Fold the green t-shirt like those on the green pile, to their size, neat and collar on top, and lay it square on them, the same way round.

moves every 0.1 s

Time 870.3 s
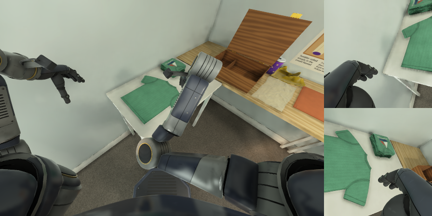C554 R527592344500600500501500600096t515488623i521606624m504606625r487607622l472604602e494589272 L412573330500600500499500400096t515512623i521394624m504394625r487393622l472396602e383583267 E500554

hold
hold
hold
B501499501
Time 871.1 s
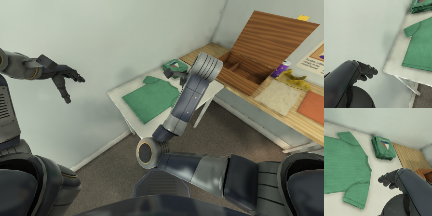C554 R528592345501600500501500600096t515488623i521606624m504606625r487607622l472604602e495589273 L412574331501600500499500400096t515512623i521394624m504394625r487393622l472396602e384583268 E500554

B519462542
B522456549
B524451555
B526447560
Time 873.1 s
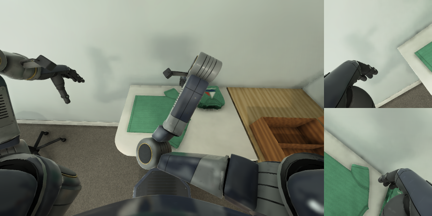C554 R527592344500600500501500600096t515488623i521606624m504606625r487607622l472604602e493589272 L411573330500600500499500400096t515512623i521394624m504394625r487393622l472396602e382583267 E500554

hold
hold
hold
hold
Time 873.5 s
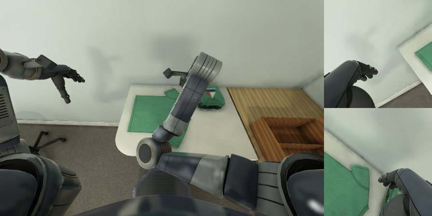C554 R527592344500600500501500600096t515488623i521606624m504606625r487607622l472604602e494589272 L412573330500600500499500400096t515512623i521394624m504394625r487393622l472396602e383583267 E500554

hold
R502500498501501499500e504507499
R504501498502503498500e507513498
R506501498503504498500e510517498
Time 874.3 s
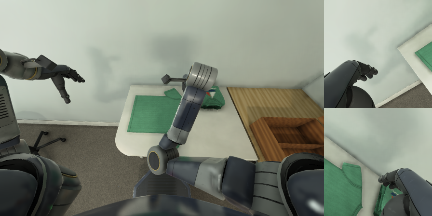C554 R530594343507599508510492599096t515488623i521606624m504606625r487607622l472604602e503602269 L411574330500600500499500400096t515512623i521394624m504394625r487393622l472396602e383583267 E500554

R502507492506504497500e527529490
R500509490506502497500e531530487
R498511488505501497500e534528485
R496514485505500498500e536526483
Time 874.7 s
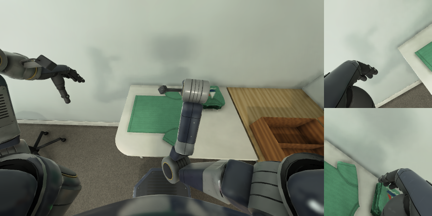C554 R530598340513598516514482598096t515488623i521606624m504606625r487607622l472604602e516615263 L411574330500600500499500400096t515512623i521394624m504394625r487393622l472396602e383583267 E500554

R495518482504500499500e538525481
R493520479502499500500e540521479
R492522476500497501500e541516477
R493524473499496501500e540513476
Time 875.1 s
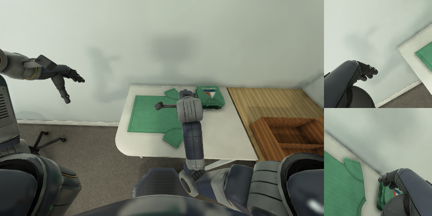C554 R527605332513597520512478597096t515488623i521606624m504606625r487607622l472604602e534625253 L411573330500600500499500400096t515512623i521394624m504394625r487393622l472396602e383583267 E500554

R493526471498497502500e539511475
R493526469496497503500e537507476
R494525467495497504500
R496524466494497504500
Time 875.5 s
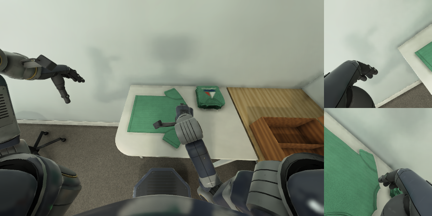C554 R523618317508598516508483598096t515488623i521606624m504606625r487607622l472604602e551628241 L411573330500600500499500400096t515512623i521394624m504394625r487393622l472396602e383583267 E500554

R497521467493497503500
R498518469493498503500
R499516472493499503500e520496483
R500513475494499503500e516496484
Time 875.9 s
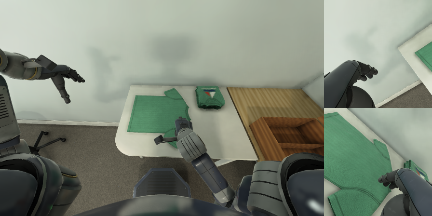C554 R521627303503600506505494600096t515488623i521606624m504606625r487607622l472604602e563627233 L411574331500600500499500400096t515512623i521394624m504394625r487393622l472396602e383583267 E500554

R500510479495499502500e513496488
R500507485496500502500e509497492
R501504491
R501502496499500500500
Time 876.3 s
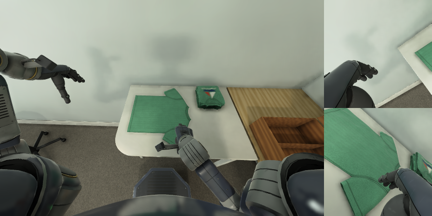C554 R521631297500600501505499600096t515488623i521606624m504606625r487607622l472604602e568625228 L411574331500600500499500400096t515512623i521394624m504394625r487393622l472396602e383584267 E500554

R501500498
hold
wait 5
R501499498
hold
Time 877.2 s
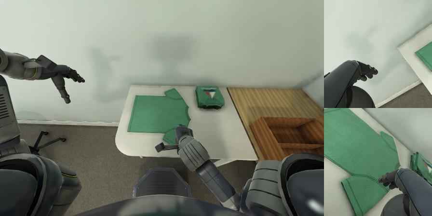C554 R521631296500600500505500600096t515488623i521606624m504606625r487607622l472604602e568625228 L411574331500600500499500400096t515512623i521394624m504394625r487393622l472396602e383584267 E500554

R501500499
hold
Rt500501500i500499500r500498500l500498501 L502501498t500499500i500501500r500503500l500502501
Rt500508502i500496501m500498500 L506506497t500492502i500504501m500502500e497500492
Rt500504501i500496501m500495500r500495500l500497502 L510511497t500496501i500504501m500505500r500505500l500503502e495499487
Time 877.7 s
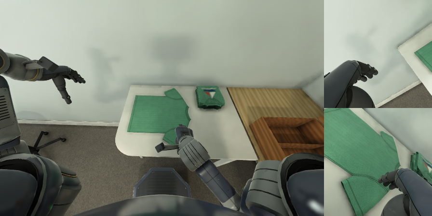C554 R521631296500600500505500600096t515490624i521604625m504606625r488605622l472603603e568625228 L412575330500600500499500400096t515510624i521396625m504394625r488396622l472397603e382584266 E500554

Rt500511503i500493502m500497501 L513514496t500490502i500506501m500503500r500503500e496500486
Rt500501500i500498500m500499500r500498500l500499500 L514516495t500499500i500502500m500501500r500501500l500501500e497502485
Rt500502500i500499500m500499500r500497500l500498501 L515518495t500498500i500502500m500501500r500503500l500502501e498503486
Rt500510501i500495501m500496500r500495500l500496502 L517520495t500489501i500506501m500504500r500505500l500504502e499504487
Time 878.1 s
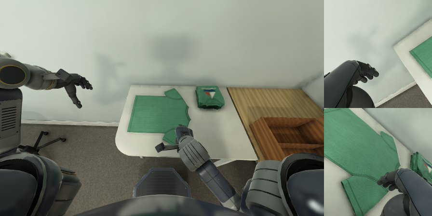C554 R521631296500600500505500600090t515496625i521599626m504603626r488601622l472600604e568625228 L418582329500600500499500400090t515504625i521401625m504397625r488398622l472399604e381584259 E500554

Rt500502499i500497500m500496500l500501500 L518522495500501500500t500498500i500504500m500505500l500499500e502510490
Rt500501499i500497500m500496500r500495500l501495502 L518523494t500498499i500504500m500505500r500505500l500505502e506516494
Rt500498499i500499499m500496500l500498501 L519524494t500502499i500502499m500505500r500504500l500502501e509518495
Rt500503500i500498500m500496500r500495500l500494503 L520524494t500498499i500504500m500505500r500505500l500506503e510518495
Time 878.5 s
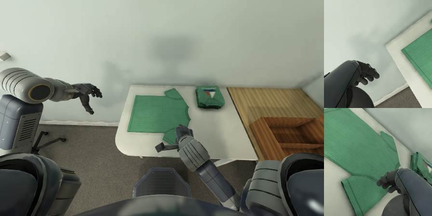C554 R521631296500600500505500600082t515500625i521595626m504598626r488595622l472597606e568625228 L426593326500600500498500400080t515500624i521406625m504403625r488405622l472403606e383590256 E500554

R501500499500499501500t500503500i500497500m500496500 L521525494t500497500m500505500e510518494
Rt500504500i500496500m500496500r500495500l500498501 L521525494t500495500i500505500m500505500r500505500l501502501e511519494
R501500499500500500500t500503500m500495500l501496501 L520525494500501500500i500503500m500505500l501504501e512519493
Rt500504500i500497500m500495500r500495500 L520525494t500489500i500505500m500503500r500505500l501505502e511519492
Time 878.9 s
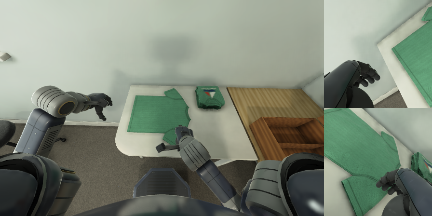C554 R521631296500600500504500600073t515504625i521591626m504593626r488590622l472593608e568625228 L435605324500600500497500400070t515496624i521411625m504410625r488410621l473407608e388598253 E500554

Ri500497500m500495500l500496501 L520525494t500499500i500501500m500501500r500501500l500504501e512517492
Rt500503500i500496500m500495500r500495500l500495501 L519525494t500496500i500505500m500505500r500505500l500505501e512516491
Rt500503500m500495500 L519524494
Rt500503500i500496500m500495500r500495500l500494500 L518522494501501500500t500496500i500505500m500505500r500505500l500505500
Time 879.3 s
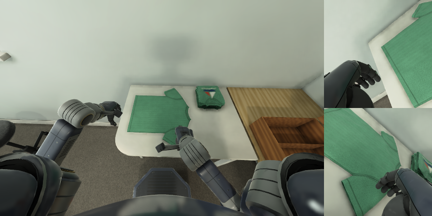C554 R521631296500600500504500600064t515507625i521587626m504586626r488585622l473586609e568625228 L443616322500600499497499400060t515491624i521416625m504414625r488415621l473414609e393605249 E500554

Rt500503500i500496500m500495500 L517521495t500496500i500504500m500505500r500504500
Rt500503500i500496500m500495500r500495500l500496500 L516520495t500492500i500505500m500502500r500505500l500504500
Rt500504500i500496500m500495500l500497500 L515519495t500501500i500501500r500501500l499500500
Rt500504500i500496500m500495500r500495500l500495500 L513517495t500496500i500505500m500505500r500505500l500504500
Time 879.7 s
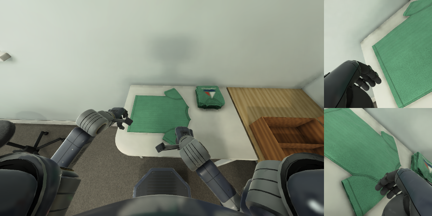C554 R521631296500600500504500600055t515511625i521583626m504580626r488580622l473581609e568625228 L450626320500600500496500400050t515485625i521421625m504418625r488420622l473418609e398610245 E500554

Rt500504500i500496500m500495500 L512514496t500497500
Rt500504500i500495500l500498500 L509511497m500505500l500504500
Rt500504500i500495500 L505506498t500493499i500504499
Ri500498499m500498499 Lt500487498i500508499m500504499
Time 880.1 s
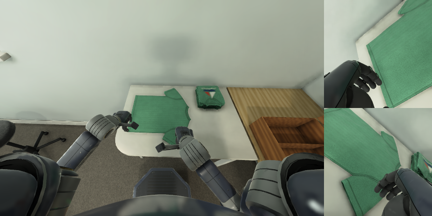C554 R521631296500600500504500600045t515516625i521577626m504575626r488576622l472578609e568625228 L454631319500600500496500400042t515482624i521425625m504423625r488424622l472422609e400611244 E500554

Rt500511498i500494499m500497499 Lt499500500i500501500m500501500
Rt500502500i500499500m499500500 Li500498500m500501500
Rm500501500 Lt500507501
Li500498500
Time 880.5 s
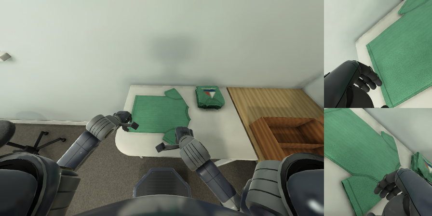C554 R521631296500600500504500600039t515520624i521574625m504574625r488576622l472578609e568625228 L454631319500600500496500400040t515480624i521426625m504425625r488424622l472422609e400611243 E500554

Rm500501500 L500499498
hold
L500499498
hold
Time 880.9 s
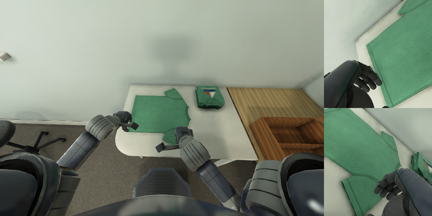C554 R521631296500600500504500600041t515519625i521575625m504575625r488576622l472578609e568625228 L454630318500600500496500400041t515481624i521425625m504425625r488424622l472422609e400611243 E500554

hold
R500502499t500501500m500499500r500498500l500499500 L501502500t500499500i500501500m500501500r500502500l500501500
R500505500m500501500l500498500 L501505500t500496499l500502500
R500508500t500506499i500497500m500499500r500498500 L500508500t500498500i500501500m500502500r500502500
R500510500t500502500i500498500m500497500r500498500l500498500 L500509500t500494499i500502500r500502500l500502500
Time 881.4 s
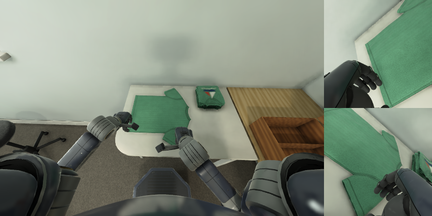C554 R521632296500600500504500600040t515520625i521575625m504575625r488575622l472576609e569625227 L454632319500600500496500400038t515479624i521426625m504426625r488425622l472423609e399611242 E500554

R500510500t500506499i500497500m500498500 L501510500500501500500t500500501m500502500
R500511500t500499500m500497500r500498500l500498500 L501511500t500495500i500503500r500502500l500502500
R500511500t500503500i500498500m501500500 L500511500t500501500i500501500m500502500
R500511500t500506499i500496499m500498500r500498500l500498500 L501510500t500495499i500502500r500502500l500502500
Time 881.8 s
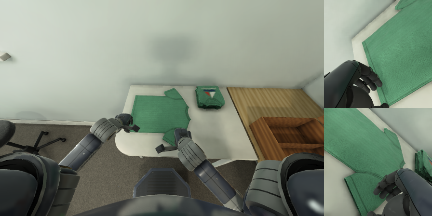C554 R520638297500600500504500600033t515523624i521571625m504572625r488572622l472574609e572623225 L454638319500600500495500400032t515476624i521429625m504428625r488428622l472426609e399611240 E500554

R500511501t500501500i500498500m500499500 L501510501t500501500m500502500
R500510501t500505499i500496499m500497500r500498500l500498500 L501510501t500496500m500501500r500502500l500502500
R500508500t500499500i500501500m500500501 L500508500t500501500i500501500m500502500
R500506499t500504500i500498500m500499500 L500506500t500495499i500502500
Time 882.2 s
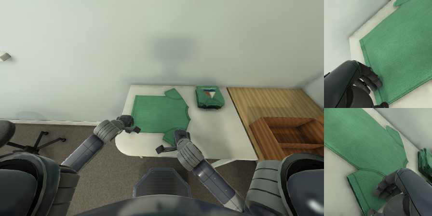C554 R520643298500600500504500600026t515528623i521568625m504570625r488570622l472572609e573622223 L454642320500600500495500400029t515474624i521430625m504430625r488430621l472428609e399610239 E500554

R501503499t500496501i500502501m500499500 Lt500502500i500501500
Lt500496500i500501500
Lt500503501i500499500
hold
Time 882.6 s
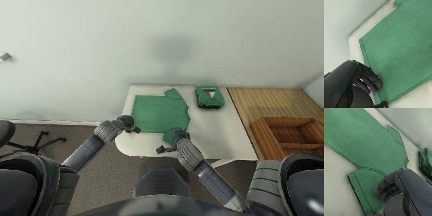C554 R520644298500600500504500600029t515525624i521569626m504569625r488570622l472572609e574622222 L454643320500600500495500400026t515472624i521431625m504431625r488430621l472428609e399610239 E500554

R500500499 L501500499
R500502499 L501502499
R500503499 L500503499
hold
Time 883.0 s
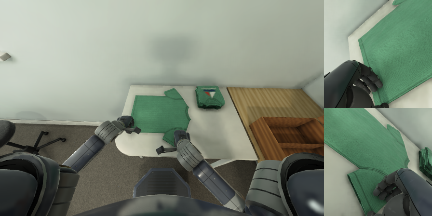C554 R520644298500600500504500600030t515524624i521569626m504569625r488570622l472572609e574622222 L454644320500600500495500400029t515475624i521430625m504431625r488430621l472428609e399610239 E500554

hold
hold
R500502499 L501501499
R500503499 L501503499
hold
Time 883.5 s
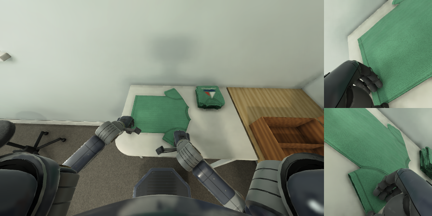C554 R520645298500600500504500600030t515524624i521569626m504569625r488570622l472572609e574622222 L454645320500600500495500400029t515475624i521430625m504431625r488430621l472428609e399610238 E500554

hold
hold
R501501500 L500500499
R501502500 L500501499
hold
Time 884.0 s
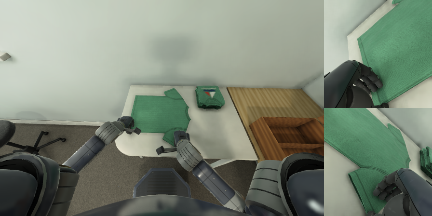C554 R520646298500600500504500600030t515524624i521569626m504569625r488570622l472572609e574622222 L454645320500600500495500400029t515475624i521430625m504431625r488430621l472428609e398610238 E500554

hold
hold
R500501499 L501501499
R500502499 L501502499
hold
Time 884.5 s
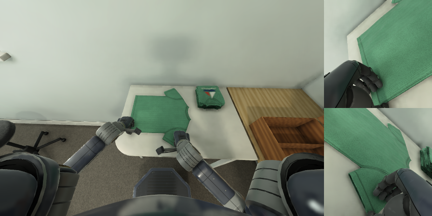C554 R520646298500600500504500600030t515524624i521569626m504569625r488570622l472572609e574622222 L454646320500600500495500400029t515475624i521430625m504431625r488430621l472428609e398610238 E500554

L500500500
hold
Li500501501
Ri501500500 L500500499
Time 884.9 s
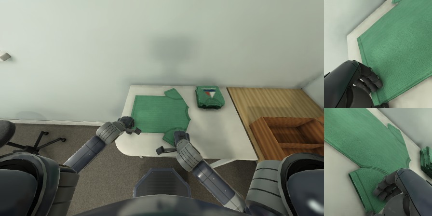C554 R520646298500600500504500600030t515524624i521569626m504569625r488570622l472572609e575622222 L454646320500600500495500400029t515475624i521431625m504431625r488430621l472428609e398610238 E500554

L500501499m499499501
R500502499 L500503499i501500500
Rm500501500
Ri500501500 Lm500499500
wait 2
Rt500504499i500499499r500494500l500494500 Lt500497500i500502500m500501500r500507500l500507500
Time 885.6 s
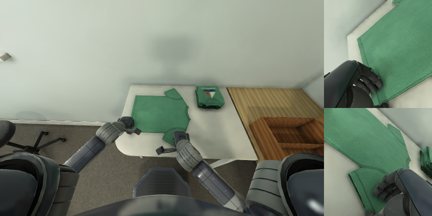C554 R520646298500600500504500600030t515524624i521569625m504569625r488570622l472572609e575622222 L454646320500600501495501400029t515475624i521431626m504431625r488430621l472428609e398610238 E500554

R501502500t501512498i500494499m500498500 L500502500t500492498i500505499m500502499
Rt502523493i499488497m500495498 Lt500496499i500503499m500501500
R500501501t503532487i499483495m500491497 L500502500t501489497i500506498m500503499r500503500l501503500
Rt503530485i499482494m500490497r500498500l500498500 L501502501t500502501i500499501m500499501r499500500l501500500
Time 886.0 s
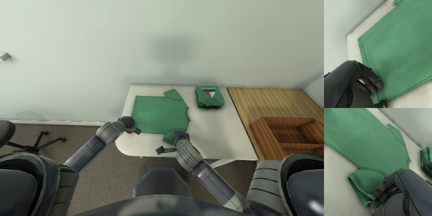C554 R520647298500600500504500600002t517545619i521559623m504564623r488564622l472566609e574622222 L454646321500600501495501400019t516469623i521435624m504433624r488437622l472435609e398610238 E500554

R501500500t502519490m500492498r500497500l500497500 Lt500492498i500504499m500501500l501500500
R501500501t503515493r500496500l500496500 L500501500t502480493i499511497m500505499r500501500l500501500
Rt503508497m500497500r500496500l500496500 Lt504464482i499519493m500510497
R500500501t503506498i500487496m500497500r500496500l500496500 L500501501i499517494m500510497r500503500l500502500
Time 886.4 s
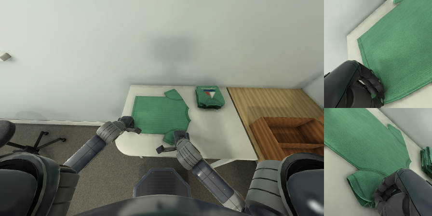C554 R520647299500600500504500600000t515553616i521558623m504558622r488560622l472562609e574622222 L454647321500600500495500400000t517451618i520444622m504439623r488438622l473436609e399610239 E500554

Rt503505499i500488497r500497500 Lt503480489i500515494m500508498r500504500l500504500
R500500501t502505499m500497500r500497500l501497500 L500500501t504484491
Rr500497500l501497500 Lt499516508i500496502m500497503
R501500501m500497500r500497500l500497500 L501500500t499517508i498498503m500498504
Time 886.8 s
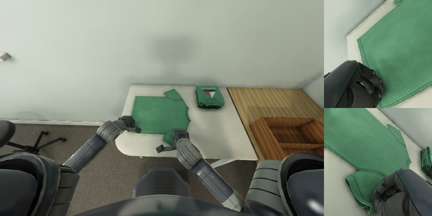C554 R520646299500600500504500600000t515552618i522555624m504556623r488557622l472559609e573622222 L454647322500600500495500400000t516447617i523444623m504445622r487441622l473439609e399611239 E500554

Rt503507497i498490496m500496499r500497500l500497500 L501500501t499514507i498499502m500500503r500502500l500502500
R500500501t503508496i498489496 Li500501501
R500500501t504512494i499487495m501495498 L500501501t501490497i500503499m500501499r500505500l500505500
R500500501500501500500t506520488i499482492m501493497 L500501501t503475490i499510496m500504498
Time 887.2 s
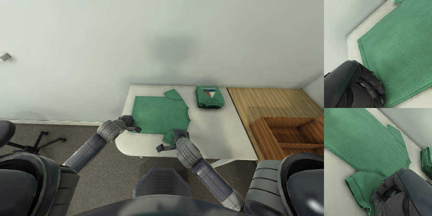C554 R520646300500600500504500600000t514552618i521555624m504555623r488553622l472555609e573622223 L454646322500600500495500400000t515460624i521445625m504445625r487444622l472442610e399611240 E500554

R500500501t506522487i499481491m501492497r500499500l500499500 Lt506463480i499517492m501508496
L500501500t506467479i499518491m501508496
Rt506521486i498481491m501491496l500499500 Lm501508496r500501500l500501500
Rt507522486i500479491r500499500l500499500 Lt505476484r500501500
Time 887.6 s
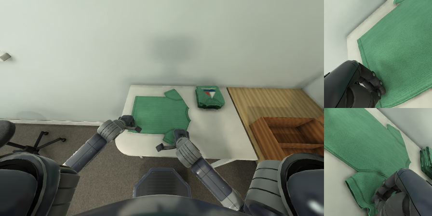C554 R520646300500600500505500600000t514553618i520555624m504555624r488553622l472555609e572623223 L454646323500600500495500400000t514446619i521447624m504446623r488447622l472445609e400611240 E500554

Lt501512506i500499502m500500502r500503500l500504500
Ri497481491m500491496r500499500l500499500 Lt502509506i501500502m500502502r500505500l500506500
Rt501488507i499500501m500500502r500497500l500497500 Li501502501r500505500
Rt501490507i499498501m500498502r500495500l500495500 Lt502504503i500505499m500504500
